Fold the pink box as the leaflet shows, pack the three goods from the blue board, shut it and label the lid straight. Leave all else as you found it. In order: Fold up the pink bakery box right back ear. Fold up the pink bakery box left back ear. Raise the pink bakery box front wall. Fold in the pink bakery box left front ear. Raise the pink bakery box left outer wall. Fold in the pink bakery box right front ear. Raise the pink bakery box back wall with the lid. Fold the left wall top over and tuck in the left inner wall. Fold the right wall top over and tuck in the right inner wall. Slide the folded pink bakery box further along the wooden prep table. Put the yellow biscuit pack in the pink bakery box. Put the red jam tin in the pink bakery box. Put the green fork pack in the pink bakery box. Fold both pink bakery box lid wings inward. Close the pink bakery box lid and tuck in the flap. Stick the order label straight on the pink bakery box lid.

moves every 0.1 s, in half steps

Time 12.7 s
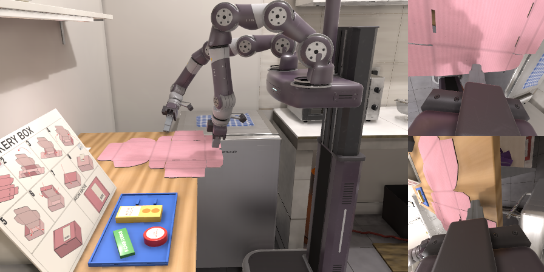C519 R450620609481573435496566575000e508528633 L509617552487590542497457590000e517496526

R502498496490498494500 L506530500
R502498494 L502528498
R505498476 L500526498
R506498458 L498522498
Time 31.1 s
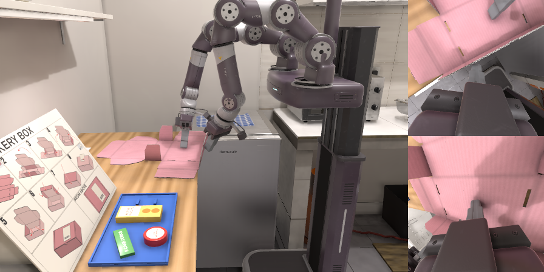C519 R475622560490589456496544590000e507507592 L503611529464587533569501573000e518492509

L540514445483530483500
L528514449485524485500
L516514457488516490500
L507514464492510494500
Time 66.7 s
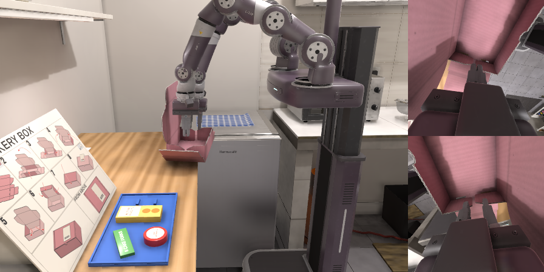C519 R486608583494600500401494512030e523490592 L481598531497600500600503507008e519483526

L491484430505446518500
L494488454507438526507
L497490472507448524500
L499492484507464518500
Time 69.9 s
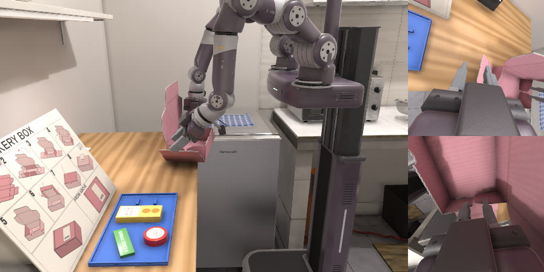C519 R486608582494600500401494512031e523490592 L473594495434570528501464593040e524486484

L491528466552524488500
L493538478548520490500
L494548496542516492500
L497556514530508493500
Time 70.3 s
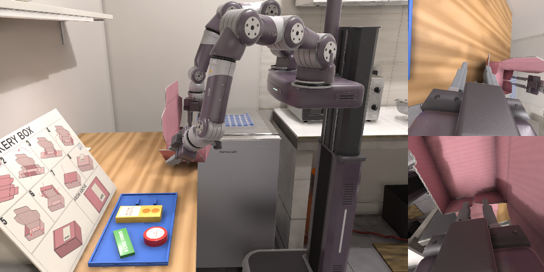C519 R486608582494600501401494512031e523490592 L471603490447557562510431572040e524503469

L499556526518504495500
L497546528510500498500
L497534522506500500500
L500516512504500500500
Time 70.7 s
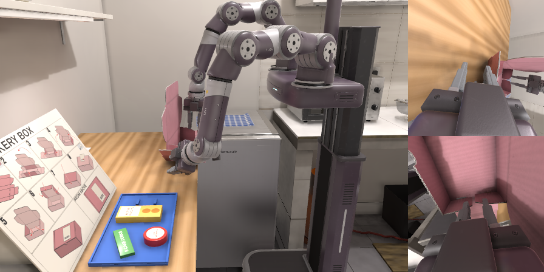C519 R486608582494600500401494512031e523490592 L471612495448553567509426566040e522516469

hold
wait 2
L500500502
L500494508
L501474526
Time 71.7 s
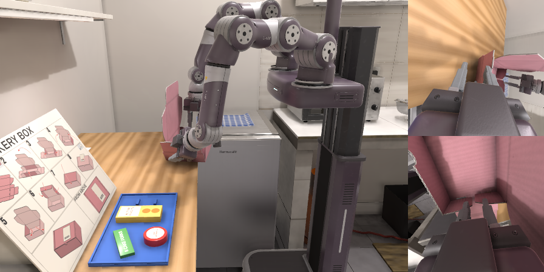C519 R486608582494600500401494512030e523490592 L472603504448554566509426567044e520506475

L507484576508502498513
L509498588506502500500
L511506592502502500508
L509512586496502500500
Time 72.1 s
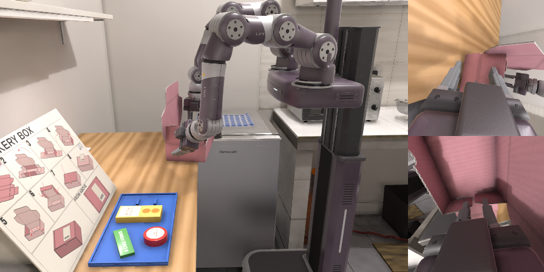C519 R486608582494600501401494512030e523490592 L473602520449552569509423564065e516504485

L505512572488500502500
L506512554476500505500
L505514540468500505496
L505516526462502505500
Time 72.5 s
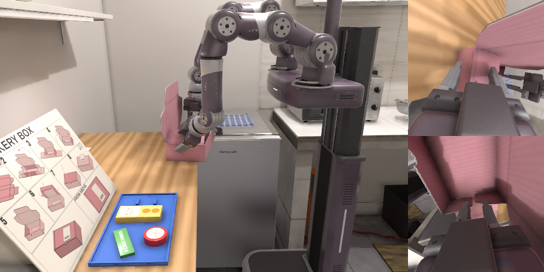C519 R486608582494600501401494512031e523490592 L474604532447560560510434574061e513502498

L503518514460502505495
L502520508460500505500
L502520506462500505495
L502520504460500505500
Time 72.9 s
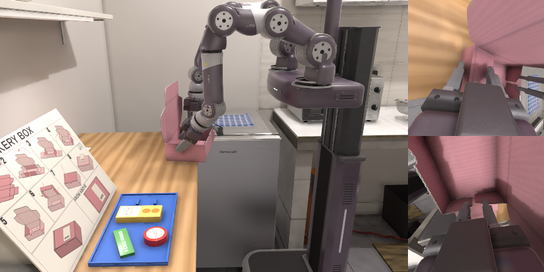C519 R486608582494600500401494512031e523490592 L474608534445572542513457589051e513498509

L500522502460500505490
L500526498460500505493
L500534496462500505500
L500538494462498505497
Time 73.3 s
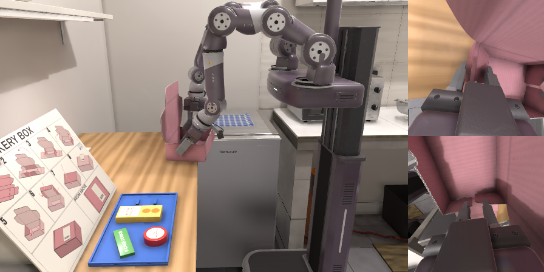C519 R486608582494600500401494512031e523490592 L474614533442579522515484598044e514499520

L500536494466498505493
L498524494478498503500
L500512494490500500488
L498500492498500500500
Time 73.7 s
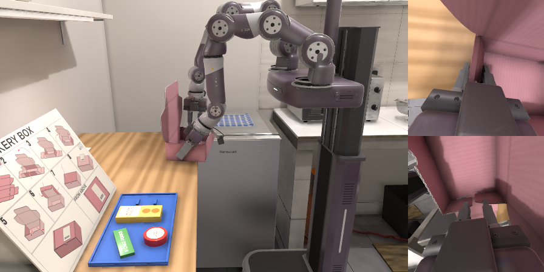C519 R486608582494600500401494512031e523490592 L474619532440580509514500599031e513503526

L498498490498500500490
R504510502 L498494488498498500490
R504508502 L498492490498500502490
L498488492496500502490
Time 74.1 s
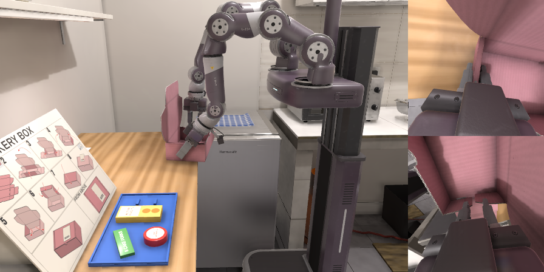C519 R486608583494600500401494512031e523490592 L474618531441580510514499599017e513503524

L498488494496500502491
hold
L500498498500500500500
L500504498
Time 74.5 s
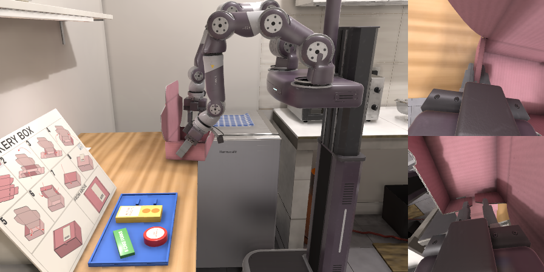C519 R486608583494600500401494512031e523490592 L474617530440580508514501599013e514502524

L500508498
hold
hold
hold
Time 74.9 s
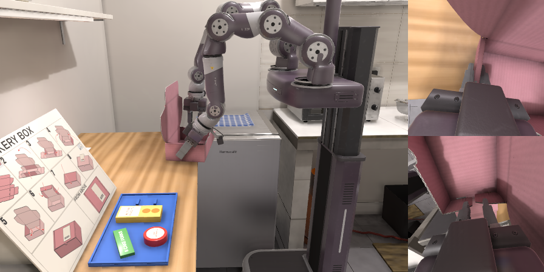C519 R486608582494600500401494512031e523490592 L474618530441580508514500599013e513503524

L502506500500500500509
L502514500
L502518500
L502520500
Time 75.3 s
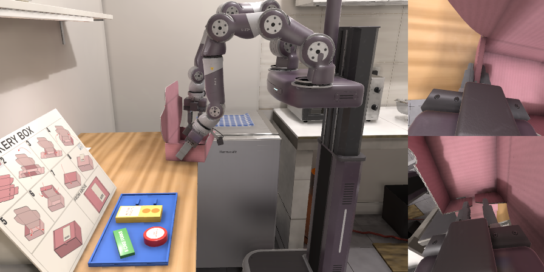C519 R486608582494600500401494512031e523490592 L474619530441580508514500599014e513504524

L500520500
L500520500
hold
hold
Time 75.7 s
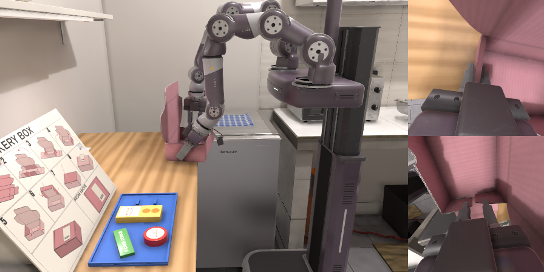C519 R486608583494600500401494512031e523490592 L474619530442581508514500599014e513504524

L500512500502500506506
R504502502500504498500 L500506500500500506492
R510476508498528498500 L500504500
R515448517494552500493 L500502500502500504504
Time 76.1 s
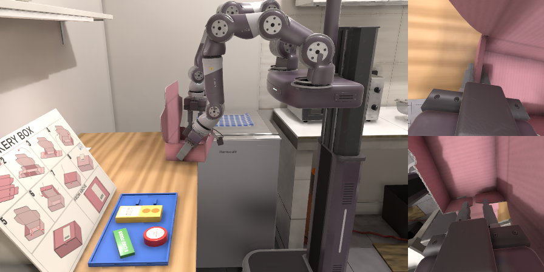C519 R487606583495600500402495520032e524489592 L474619530442581508514500599013e513503524

R519452525487564514500
R525480533485564527486
R527498539483564535500 L500502500500496504500
R525498539481562537494 L500502498500492504500
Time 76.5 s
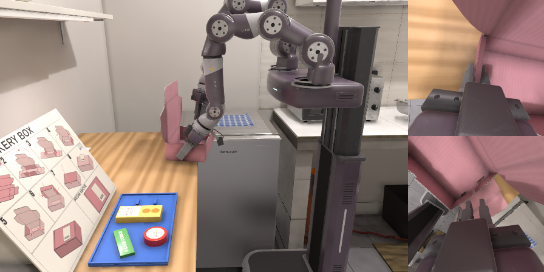C519 R491600590478597495423485562018e531480598 L474619530441581508513500599013e513504524

R525498541477562537500 L500502498500488502500
R526498543473562539496 L500502496500486502500
R526498543471560539500 L502502498500486502500
R526496545471558537494 L502502498500486502500
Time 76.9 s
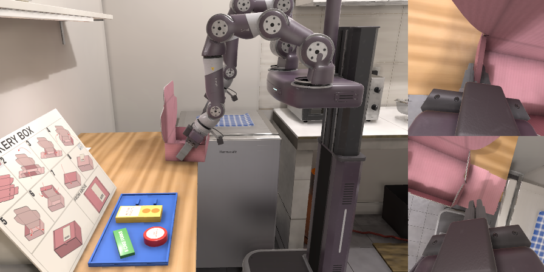C519 R496600598450586494462484591006e537482603 L474619529441580503505500600013e513504526

R528496547469556537500 L502502498500486502500
R526500549465552533500e475546533 L502504498500490502500e502506510
R518520547455532514500 L502510500500494502500
R508540546446510498500 L500516500
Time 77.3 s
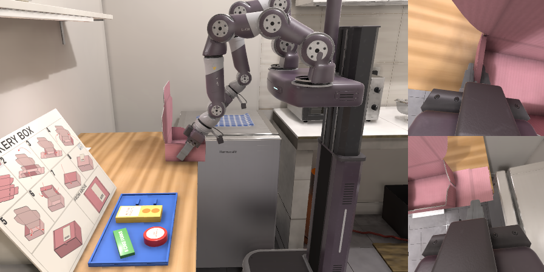C519 R501601607432573493497506600000e534490613 L474619528441581499498500600013e514504528

R506552550440496490500 L502518500
R508550552438492488500
R508544548444492488500 L502516500
R508538544450494490500
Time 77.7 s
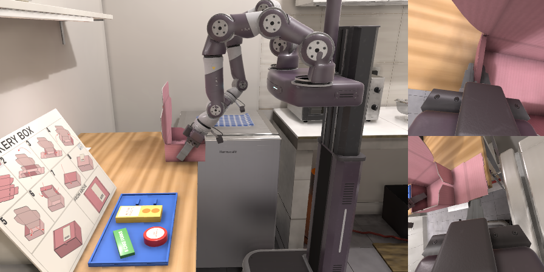C519 R502611617439568460496548588000e535503643 L474619528442582499498500600013e514504527

R507530536462494493500
R505522526472496493500
R504512512484498495500
hold
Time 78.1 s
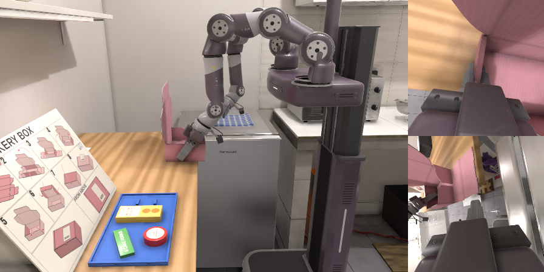C519 R504616623443561445497566575000e537512656 L474619529442582499498500600013e514504527

R500500500
hold
R498504498
R492532498500504500500
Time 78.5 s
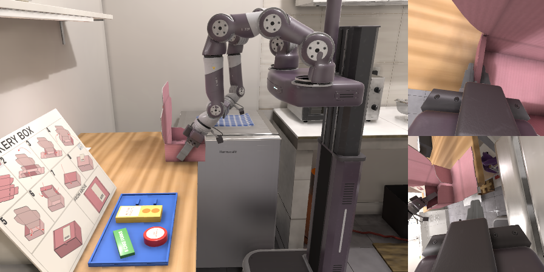C519 R504616623443561445497566575000e537512656 L474619529442581499498500600013e514504528

R482558495498506502500
R473562485498506502500
R467548475
R469532473
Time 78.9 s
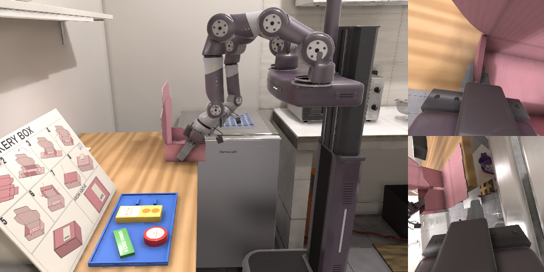C519 R498628620441559445499567574000e533525653 L474619529442581499498500600013e514504528

R475518477
R486488489
R494460498
R498444496
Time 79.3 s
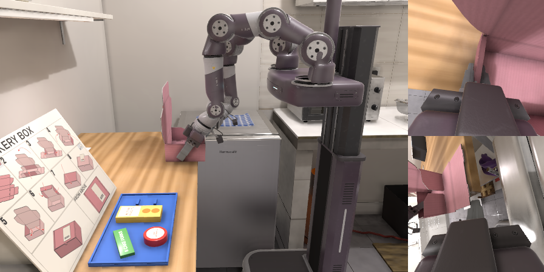C519 R495626618441560446499567575000e530523650 L474619529442581499498500600013e514504528

R498440490498500500510
R499438482496500500509
R499436474492500502512 L502516500500500506500
R495436468490498502500
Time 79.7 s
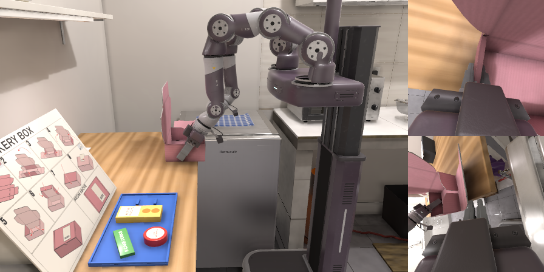C519 R495614615440559445500568573021e530511647 L474619528442581498497500600013e514504528

R489442462488498500517
R472452451488498500500
R456468442490500502512
R442482436490500502500
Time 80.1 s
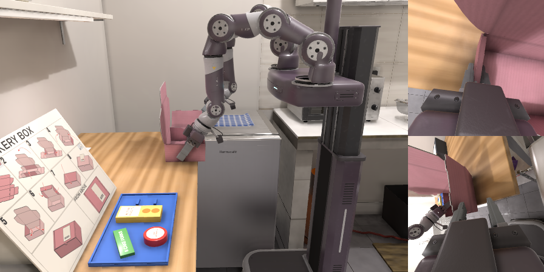C519 R490604605441555441499573568050e526504640 L474619528442581498496500600013e514504528

R435490430490500502508
R433490425
R439492426498500500508
R454500440502500500500
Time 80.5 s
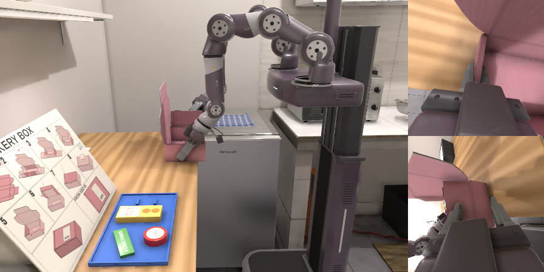C519 R477602591441552438499576565065e519504625 L474619528442581498497500600013e514504528

R470510453508500500500
R483514463522500501500
R493516468534500501495
R499518476540502501500
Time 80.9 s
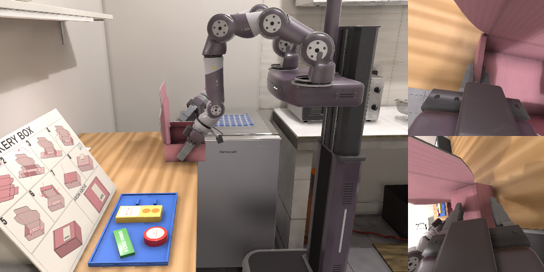C519 R472604582441559445498567574060e518502614 L474619528442581498496500600013e514504528

R503520486540502499495
R502520492540500499500
R502520496540500499495
R500522498540500499500
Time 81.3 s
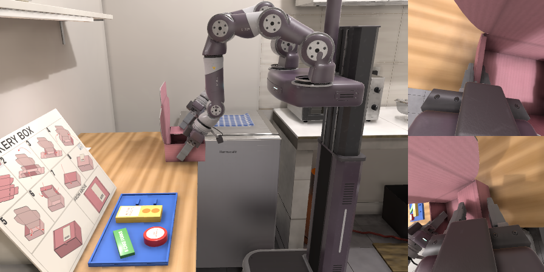C519 R472608580440571464498544590051e520499603 L474619528442581498497500600013e514504528

R500522500540500499493
R502526504540500499500
R502532510542502500496
R504538510540502499500
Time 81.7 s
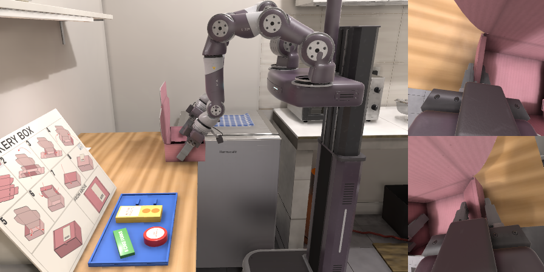C519 R472613580440578482498521598040e521501593 L474619528442581498497500600013e514504528

R504538510538500499497
R504528508526500499500
R502514506510500498488
R502504510
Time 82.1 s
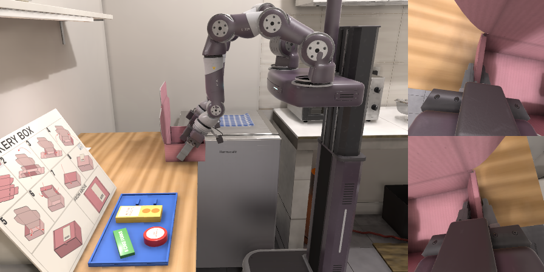C519 R472618581440580498498501600029e521505588 L474619528442581498497500600013e514504528

R501502514502502500490
R501498516504502500490
R499496514504502500490
R499492514502502500490
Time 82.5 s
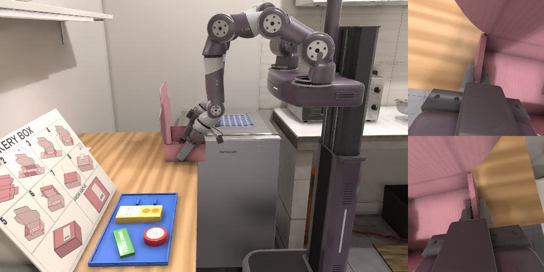C519 R473618583440580498498501600017e521504589 L474619529442581499498500600013e514504528

R500490510502502500492
hold
R498498508
R498504508
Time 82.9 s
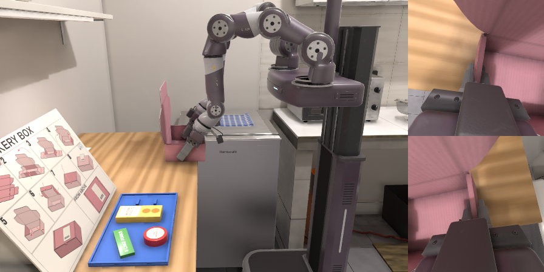C519 R473617583440580499498500600013e521503589 L474619529442581499498499600013e514504528

R498508508500502500495
hold
R500502506
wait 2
R500510506500502500509
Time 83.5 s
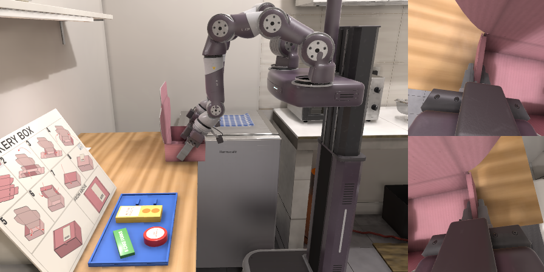C519 R473618584440580498497500600013e521504589 L474619529442581499498500600013e514504528

R500516504
R500522504
R500522504500502500507
R500522504
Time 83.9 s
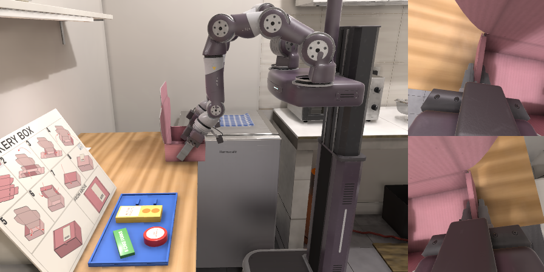C519 R473619584441581498498500600014e520505589 L474619529442581499498500600013e514504528

R498522506
hold
hold
R498514504 L496510500498502506508
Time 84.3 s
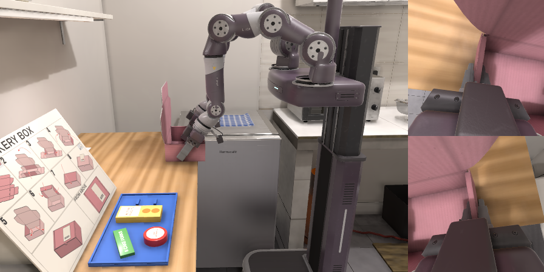C519 R473619584442581498498500600014e520505589 L474619529442581499497500600013e514504528

R498508504502502506492 L494504502498504506504
R498504504 L492502502
R498502504500502506504 L494500502
R498502504500500504500 L496500500500502504500
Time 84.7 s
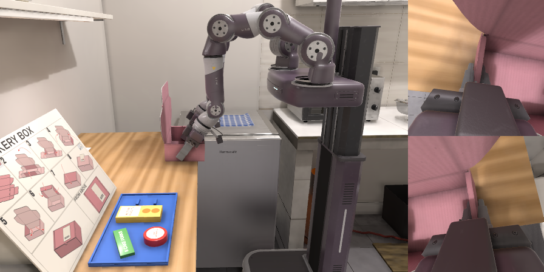C519 R473619584441581499499500600013e521505589 L474619529441581499499500600013e514504528

hold
R496500502 L496496500
R494494502 L496492500
R490492502500498502500 L494490500500500502500
